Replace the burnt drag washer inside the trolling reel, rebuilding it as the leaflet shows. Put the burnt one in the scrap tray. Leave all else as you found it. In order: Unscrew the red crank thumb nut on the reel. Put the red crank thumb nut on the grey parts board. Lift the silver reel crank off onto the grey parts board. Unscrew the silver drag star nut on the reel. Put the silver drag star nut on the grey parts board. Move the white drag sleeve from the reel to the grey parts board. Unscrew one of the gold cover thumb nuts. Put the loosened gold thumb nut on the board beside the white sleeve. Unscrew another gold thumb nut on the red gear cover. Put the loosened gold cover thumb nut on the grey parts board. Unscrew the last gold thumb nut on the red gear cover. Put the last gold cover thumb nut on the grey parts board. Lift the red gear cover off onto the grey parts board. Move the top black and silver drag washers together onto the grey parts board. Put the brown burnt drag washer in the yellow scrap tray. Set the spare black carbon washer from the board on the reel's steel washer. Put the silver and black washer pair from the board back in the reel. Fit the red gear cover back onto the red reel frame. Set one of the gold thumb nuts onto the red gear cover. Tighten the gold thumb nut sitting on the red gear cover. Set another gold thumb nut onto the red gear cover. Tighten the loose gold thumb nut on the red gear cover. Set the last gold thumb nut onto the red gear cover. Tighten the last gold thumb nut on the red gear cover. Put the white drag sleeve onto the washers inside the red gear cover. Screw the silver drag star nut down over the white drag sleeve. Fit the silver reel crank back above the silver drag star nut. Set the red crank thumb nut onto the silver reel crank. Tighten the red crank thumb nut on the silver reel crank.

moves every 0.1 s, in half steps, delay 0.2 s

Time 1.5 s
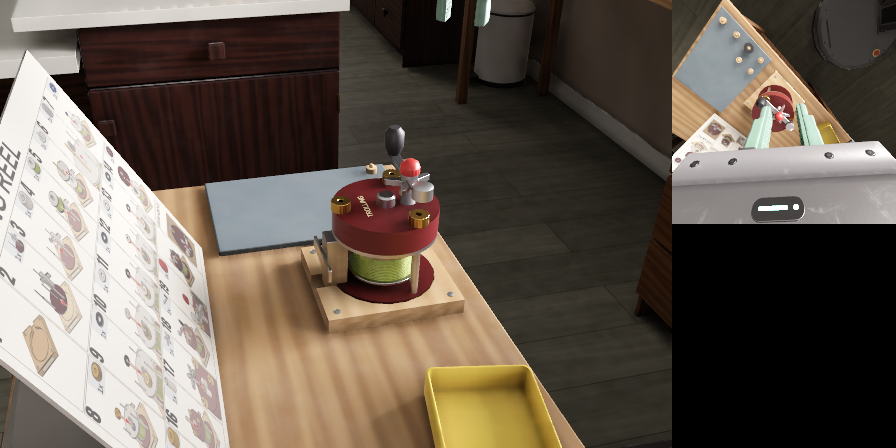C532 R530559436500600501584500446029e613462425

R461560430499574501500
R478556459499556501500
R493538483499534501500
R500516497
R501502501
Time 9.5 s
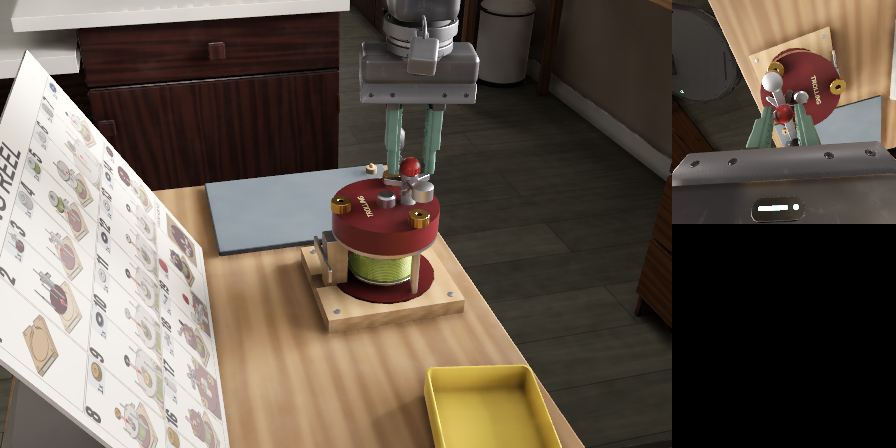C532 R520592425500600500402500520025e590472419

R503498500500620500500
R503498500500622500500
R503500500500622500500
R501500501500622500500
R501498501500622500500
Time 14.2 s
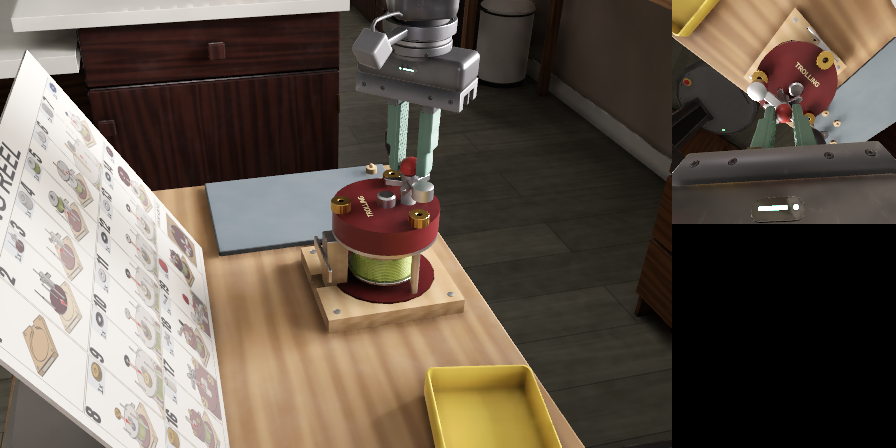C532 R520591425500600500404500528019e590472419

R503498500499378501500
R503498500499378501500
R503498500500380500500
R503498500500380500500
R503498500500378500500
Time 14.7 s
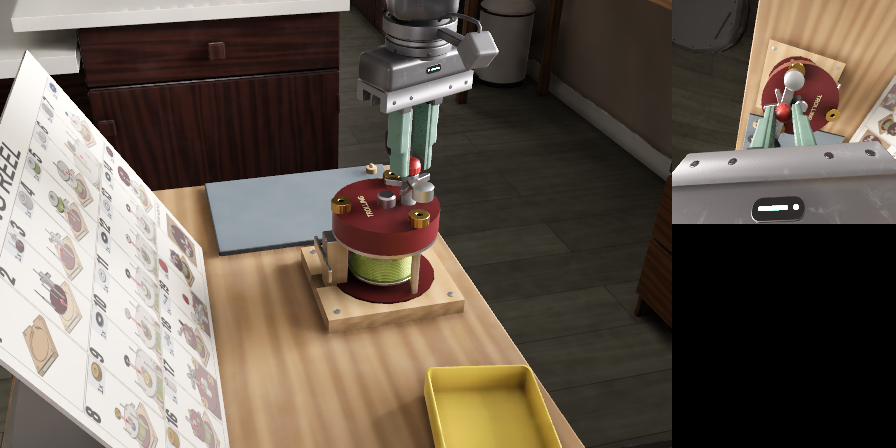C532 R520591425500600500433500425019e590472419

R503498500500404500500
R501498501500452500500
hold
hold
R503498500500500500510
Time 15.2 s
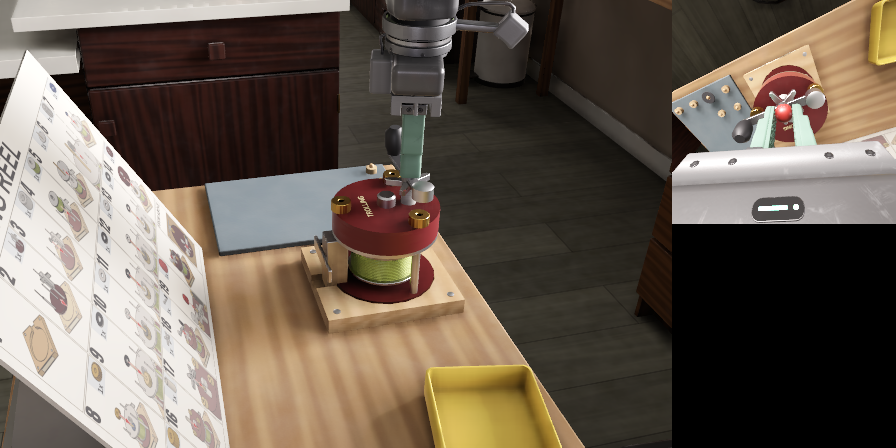C532 R520591425500600500493500400019e590472419

R503498500500500500507
hold
hold
hold
R501498501
R501498501500508500500
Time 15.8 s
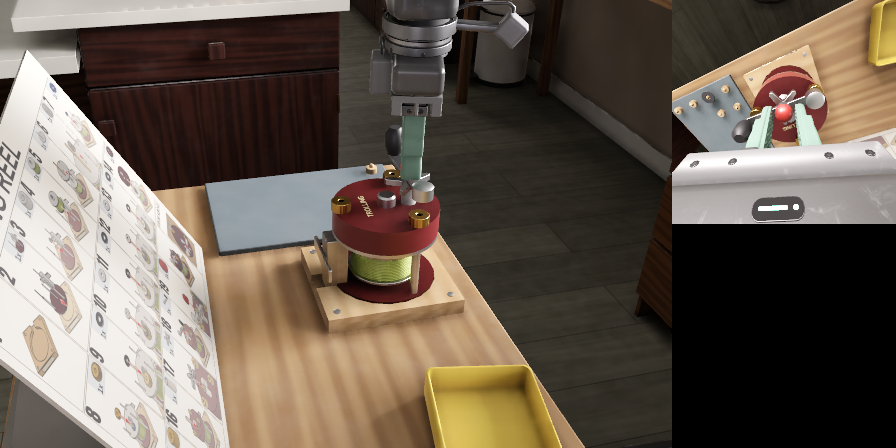C532 R520591425500600500493500400026e590472419

R501498501500550500500
R503498500500596500500
R503498500500618500500
R503500500501620501500
R501500501501620501500
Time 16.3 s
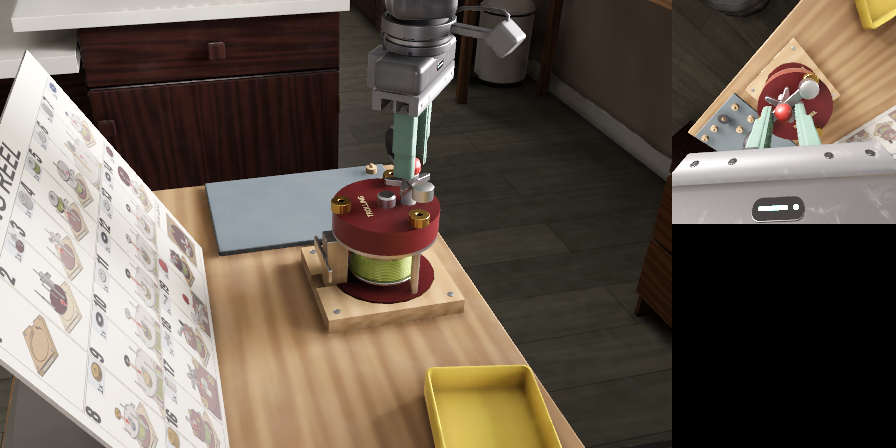C532 R520591425501600500439500420026e590472419

R503498500500622500500
R501498501499622501500
R501498501500622500500
R503498500500622500500
R503498500500622500500
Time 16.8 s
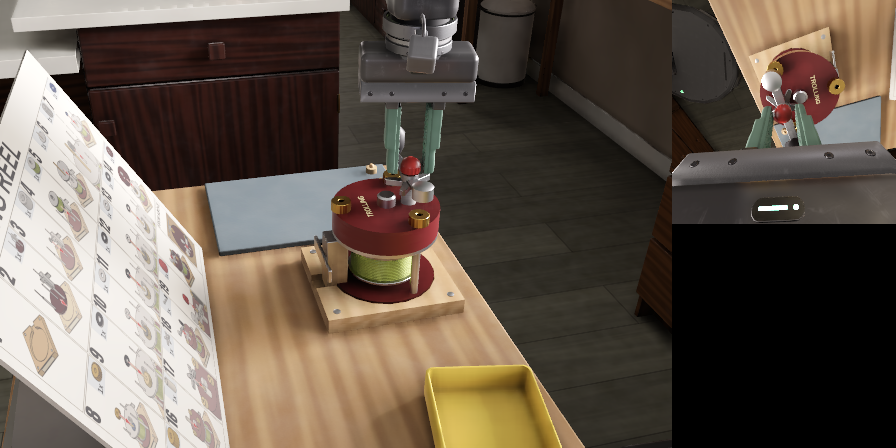C532 R520591425500600500402500520026e590472419

R503498500500622500500
R501498501500622500500
R501500501500620500500
R503498500500620500500
R503498500500622500500
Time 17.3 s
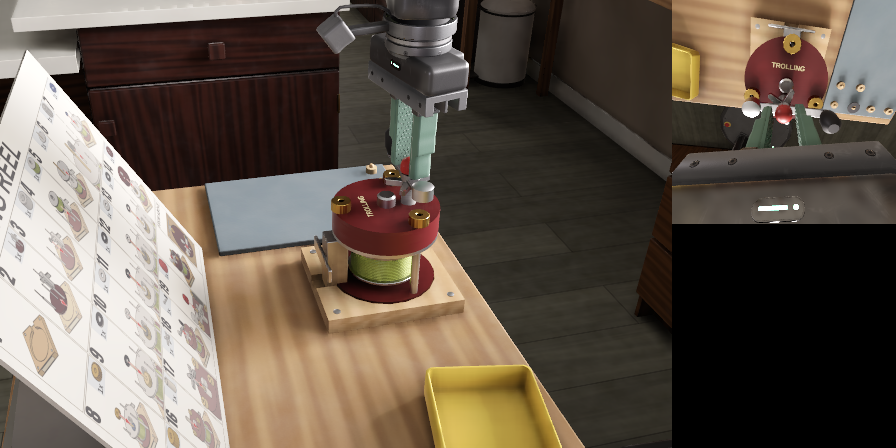C532 R520591425500600500475500597026e590472419

R503498500500622500500
R501500501500622500500
R501498501500622500500
R503498500500622500500
R503498500500622500500
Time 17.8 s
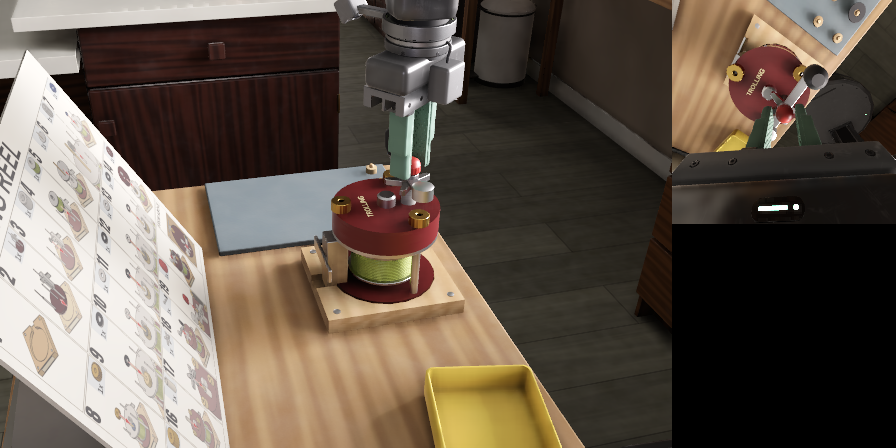C532 R520591425500600500569500572026e590473419

R503498500501622501500
R501498501501620501500
R503498500499620501500
R503498503499622501500
R503498503500622500500
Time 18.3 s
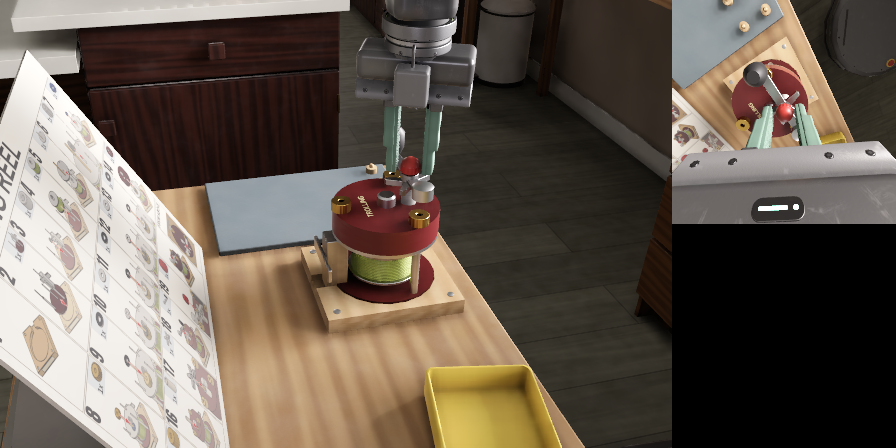C532 R520591425500600500591500459026e590472419

R503498500500614500500
R501500499500572500500
R503498500500526500500
hold
hold
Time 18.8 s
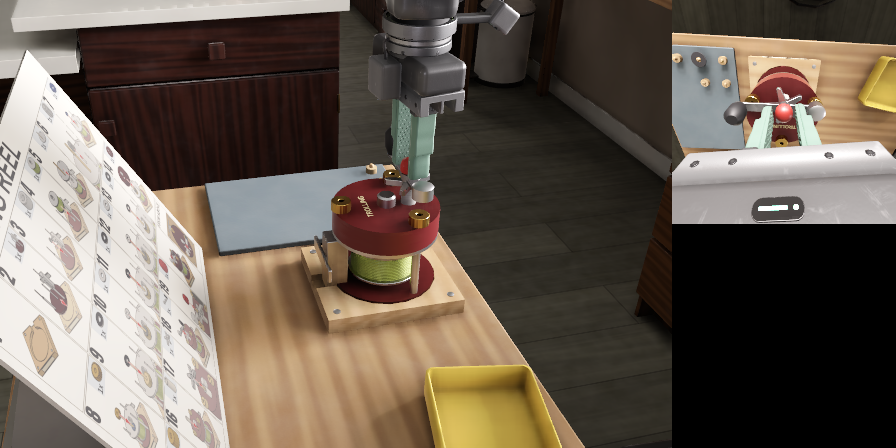C532 R520591425500600500536500407026e590472419

R501500501500500500474
hold
hold
R503498500
hold
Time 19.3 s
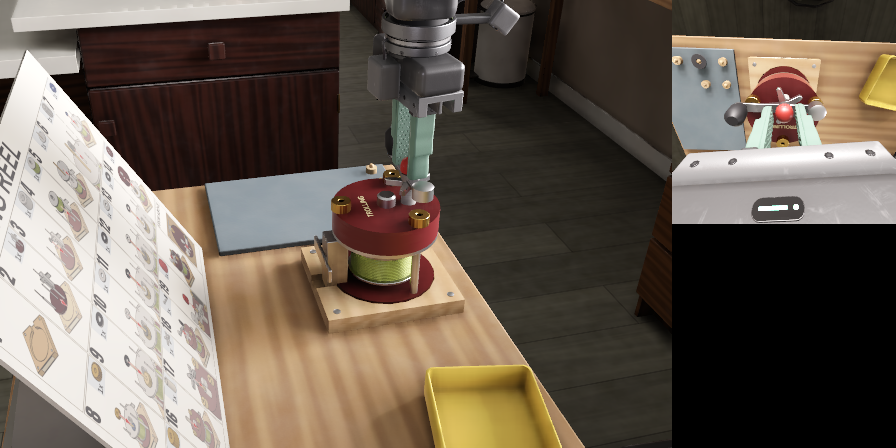C532 R520591425501600500536500407026e590473419

hold
R503498500500492500500
R503498500500450500500
R503498500500404500500
R503498500500384500500
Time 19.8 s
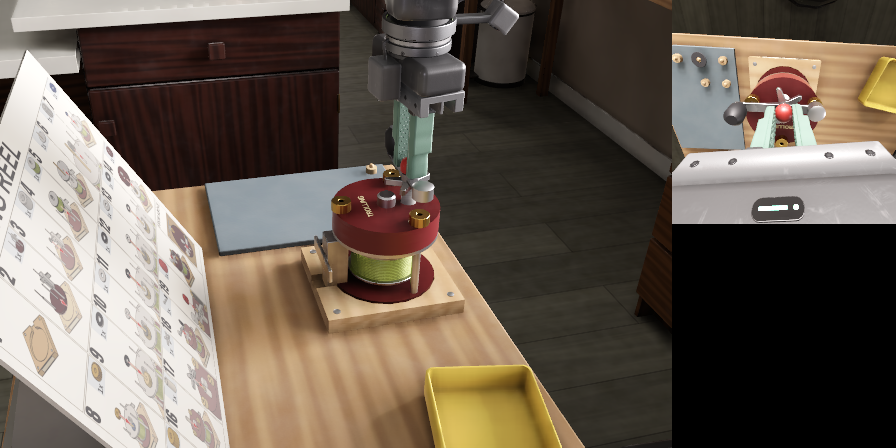C532 R520591425501600500550500413019e590473419

R501498501499380501500
R501498501499378501500
R501498501500378500500
R501498501500378500500
R501498501500378500500
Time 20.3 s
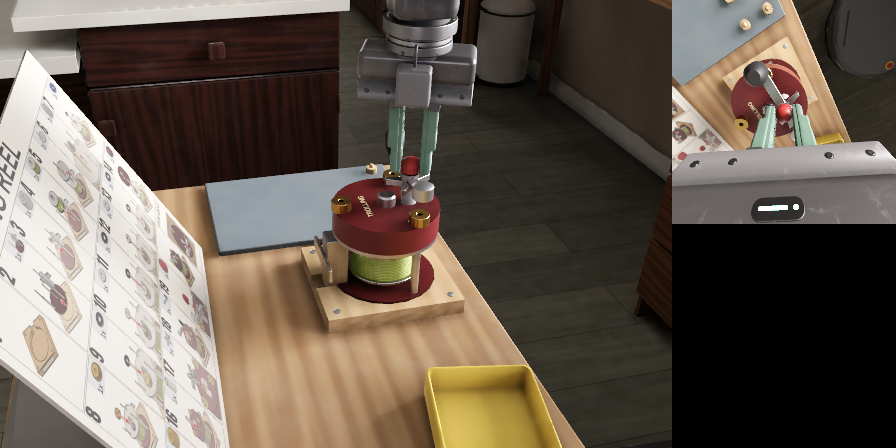C532 R520591425500600500600500494019e590472419

R501498501500378500500
R500498500500378500500
R500498500500378500500
R500498500500378500500
R500498500499378501500
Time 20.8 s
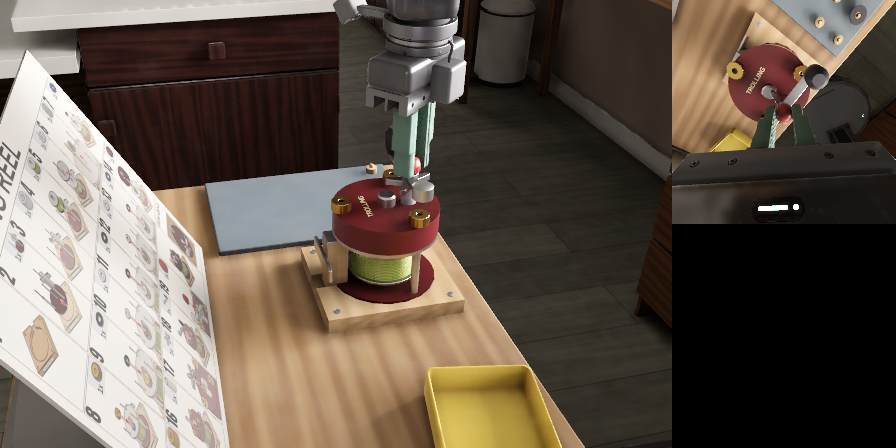C532 R520591425500600500548500587019e590472419

R500498500499378501500
R500498500500380500500
R500498500500380500500
R500498500499378501500
R501498499499378501500
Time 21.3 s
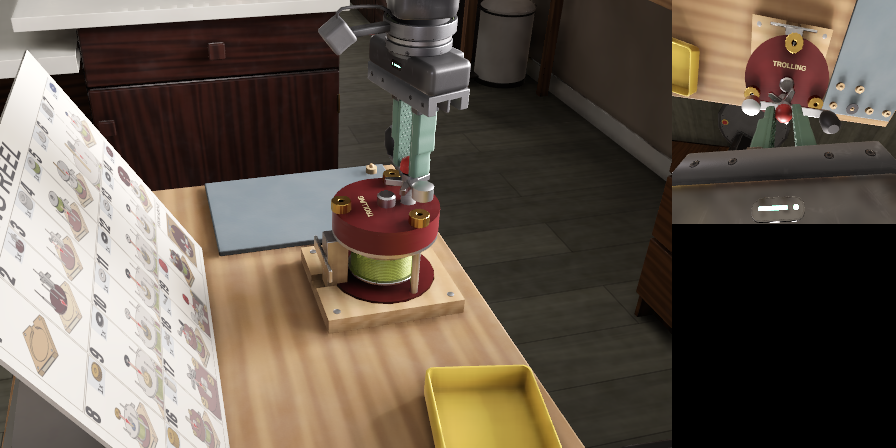C532 R520591425501600500434500575019e590472419

R501498499499378501500
R501498499500378500500
R501498499500378500500
R501498499499378501500
R501498499499378501500
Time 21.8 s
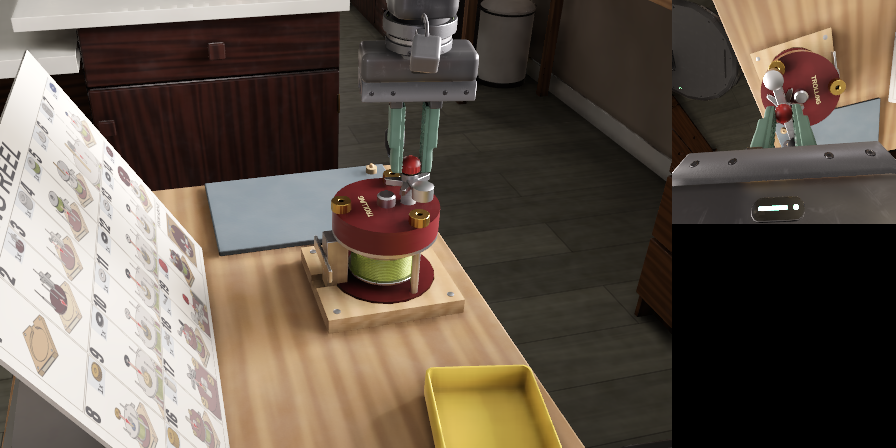C532 R520591425500600500404500472019e590472419

R501498499500378500500
R501498499500378500500
R503498500500388500500
R503498500500428500500
hold
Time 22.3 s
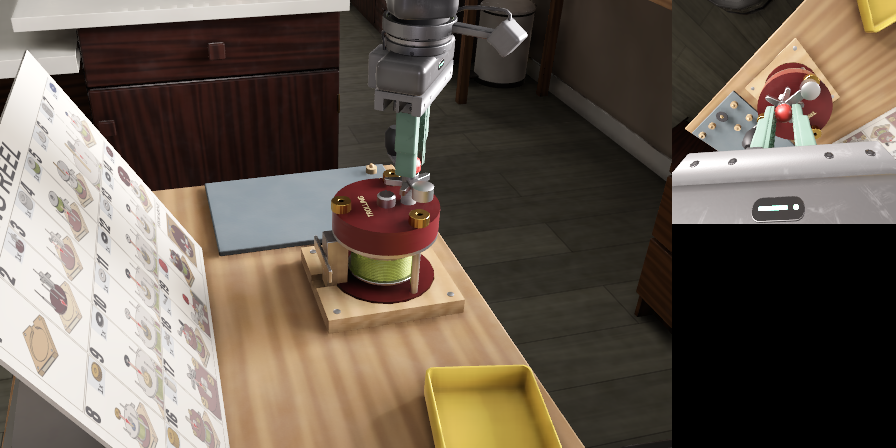C532 R520591425500600500481500402019e590472419

hold
R503498500500500500500
R503498500500500500510
R503498500500500500507
hold
hold
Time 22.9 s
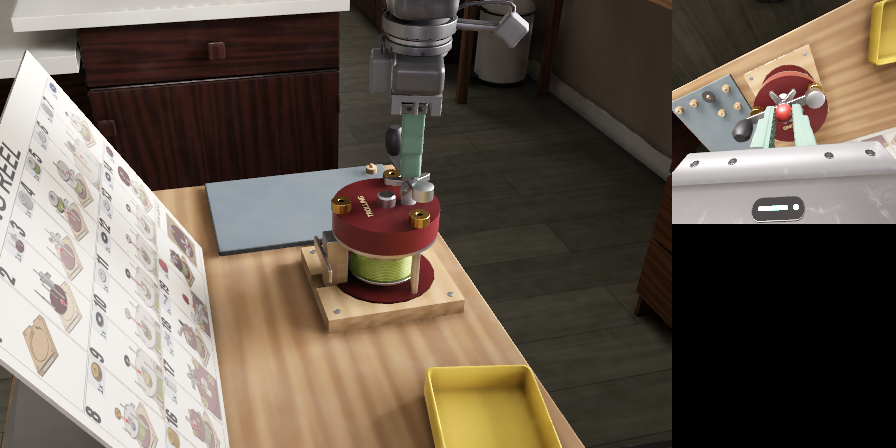C532 R520591425500600500493500400029e590472419

R501498501500508500500
R501498501500548500500
R501498501500590500500
R503498500500610500500
R503498500500614500500
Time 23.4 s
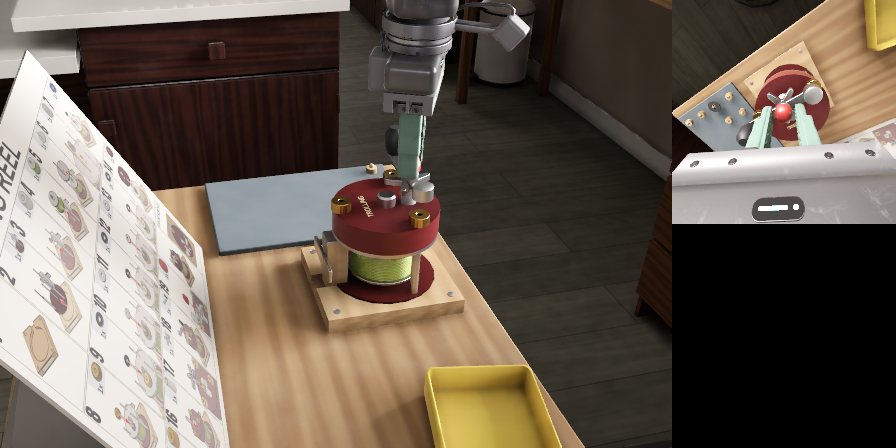C532 R520591425500600500460500408026e590472419

R503498500500616500500
R501498501500616500500
R501498501500616500500
R503500500501614501500
R503500500501614501500
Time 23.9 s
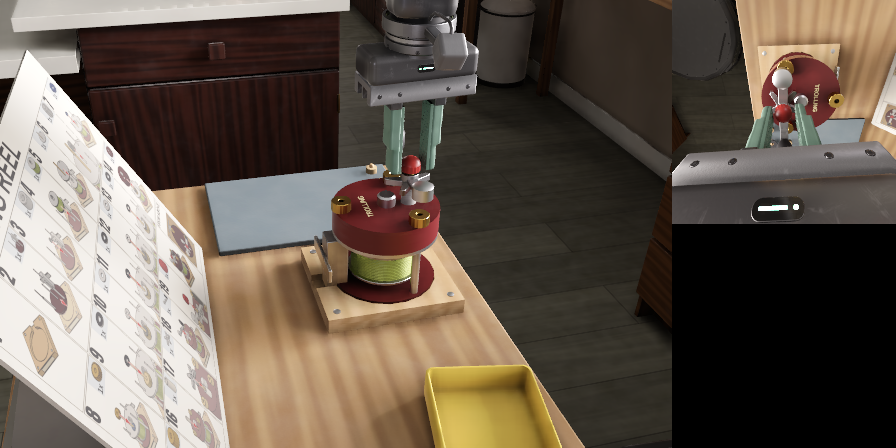C532 R520591425500600500400500490026e590472419

R503498500500608500500
R501498501500568500500
R501498501500526500500
hold
hold
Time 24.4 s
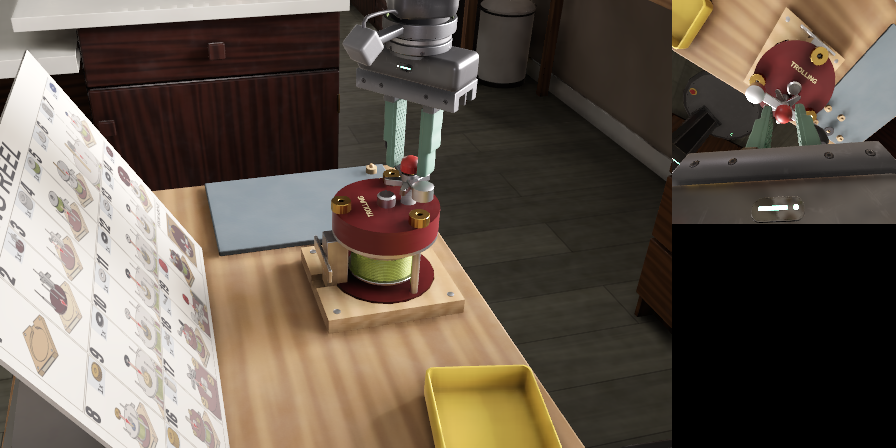C532 R520591425500600500419500559026e590472419

R503498500499498501474
hold
R503498500500500500500
hold
hold
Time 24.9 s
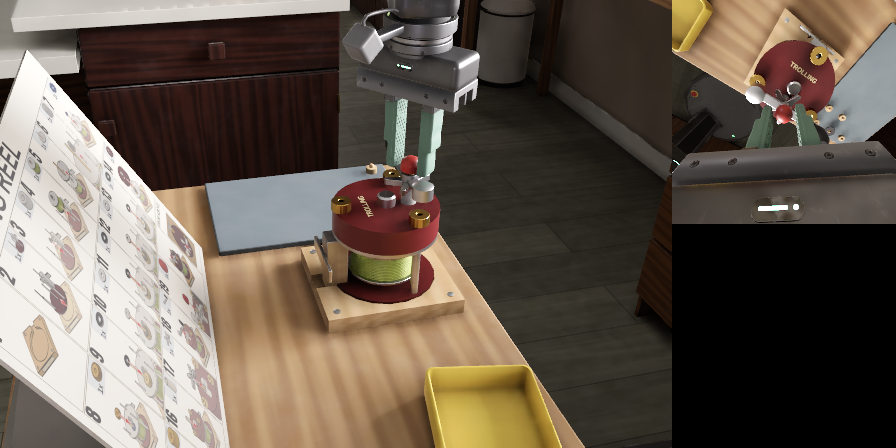C532 R520591425500600500419500559020e591472419

hold
R501500501500492500500
R501500501500452500500
R501500501500410500500
R501500501500390500500
R501500501500386500500
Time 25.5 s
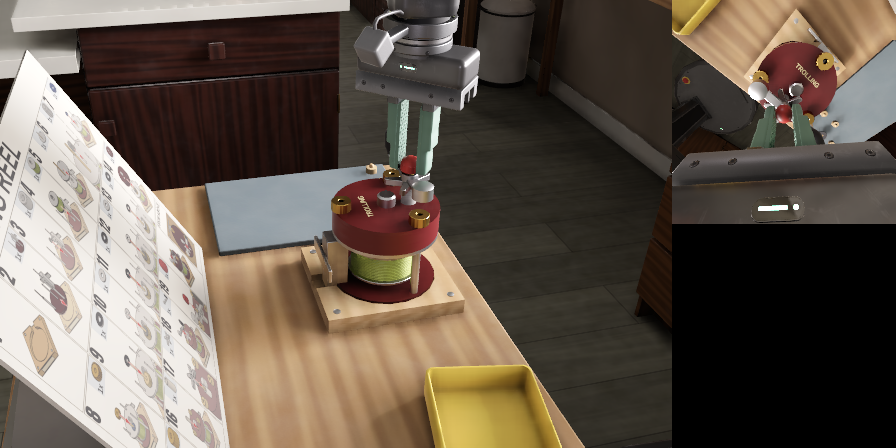C532 R520591425500600500404500529019e590472419

R501500501500384500500
R501500501500384500500
R501500501500384500500
R501500501500386500500
R500500500500386500500
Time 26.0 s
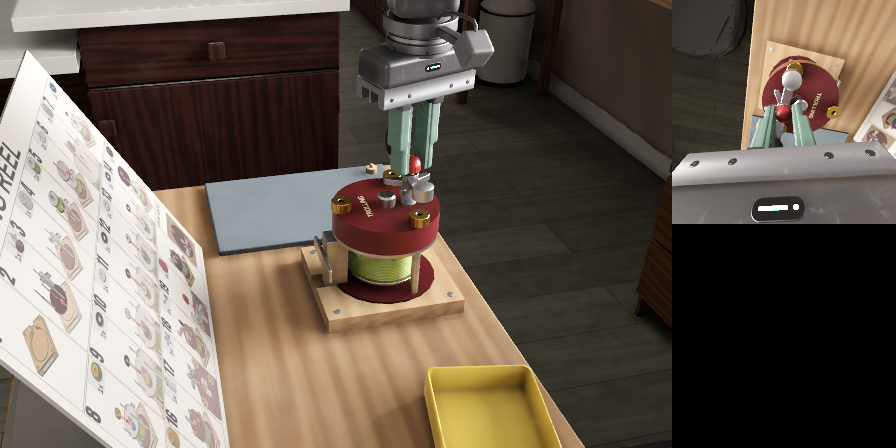C532 R520591425500600500421500438019e590472419

R500498500500392500500
R500494500499432501500
R500490500499474501500
hold
R503496500
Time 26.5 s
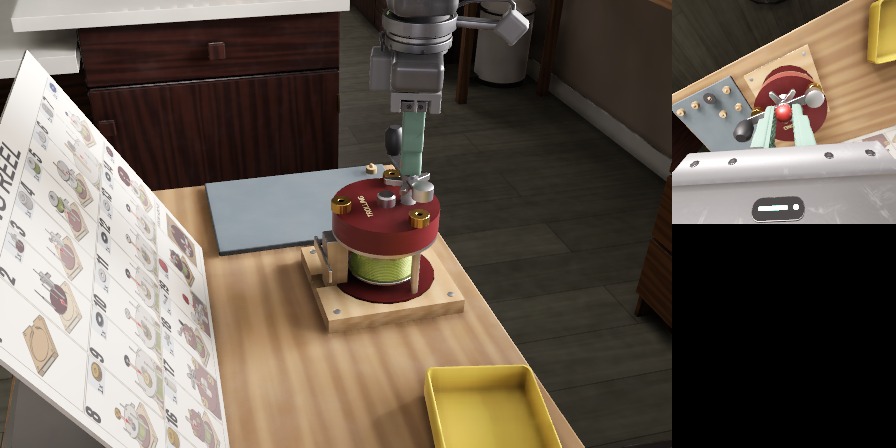C532 R520590425500600500493500400019e591472419

hold
hold
R501494501
R499486504500506500500
R488468522500534500500
R476454545500564500500
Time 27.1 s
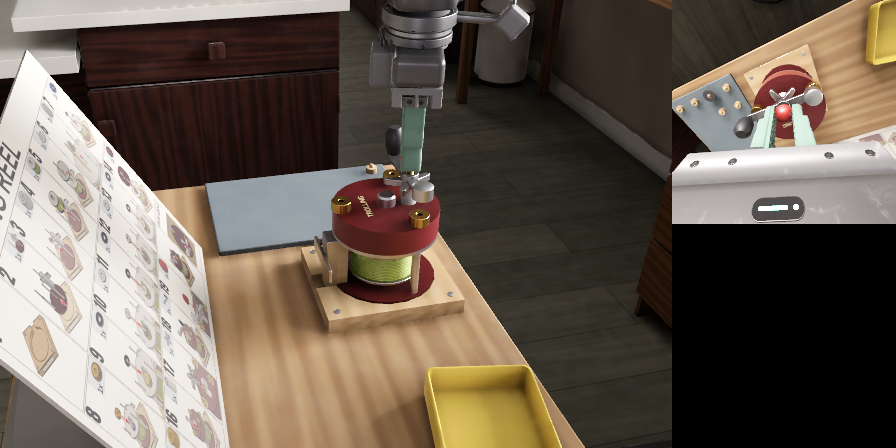C532 R520589425500600500493500400019e591472419

R456466576500588500500
R440486597500600500500
R432500608500604500500
R432500608503604500500
R435506608503604500500
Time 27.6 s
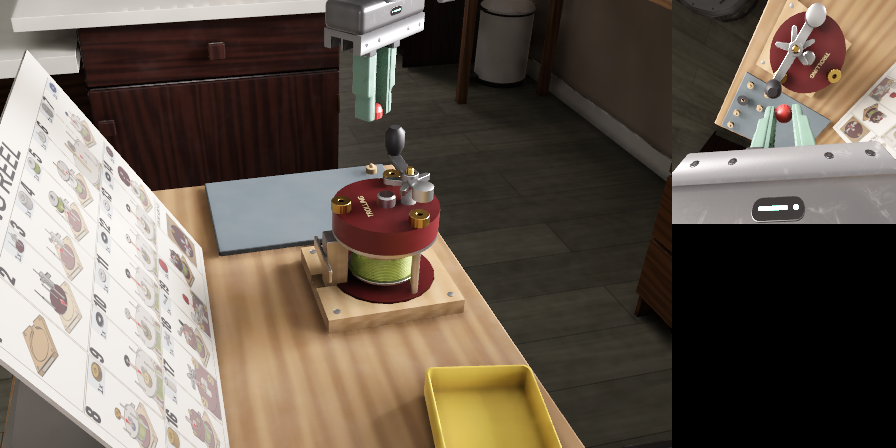C532 R509582442500600499430500429019e587474426

R436516604501604501500
R439538598501606501500
R444560589501606501500
R456584573501604501500
R465600557501604501500
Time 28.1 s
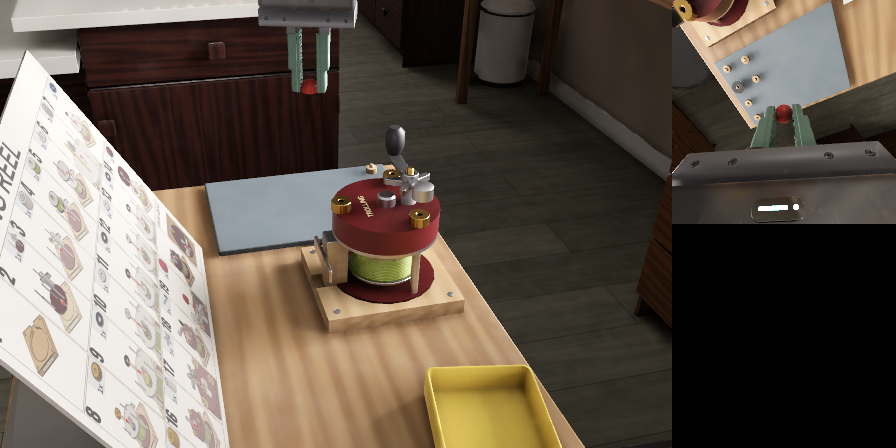C532 R489590472501600500404501528019e567492441

R477614538501606501500
R486618522500602503500
R495602509500582503500
R500576503500558500500
R503544500500530500500
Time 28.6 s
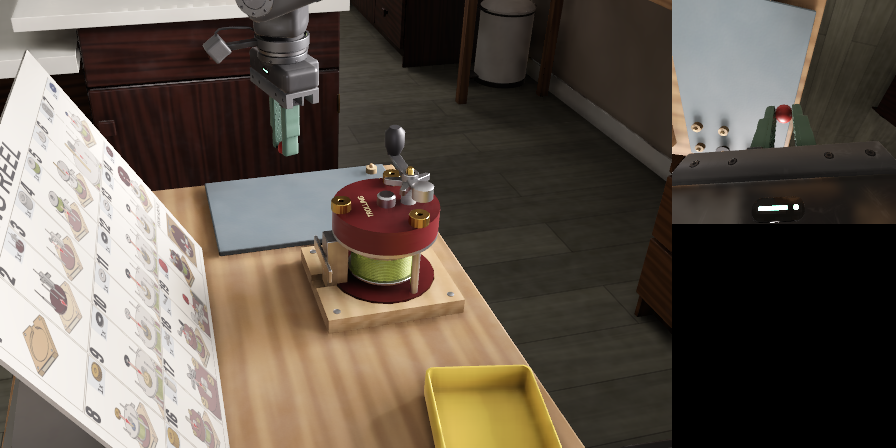C532 R483619482500600500462500593019e554511449

R501520501
hold
R501500499
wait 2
R501500499500500500510
R501500499500500500509
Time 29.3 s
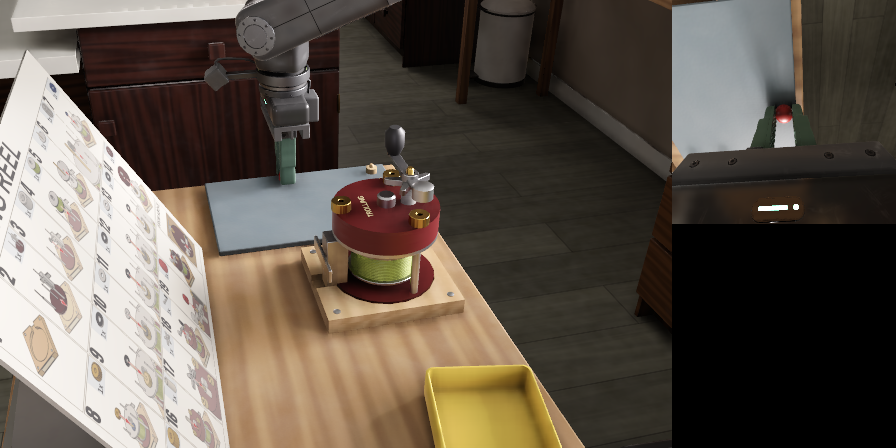C532 R483626482500600500475500597019e552514449

hold
hold
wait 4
R501486499
R501468499
R503438497500512500500
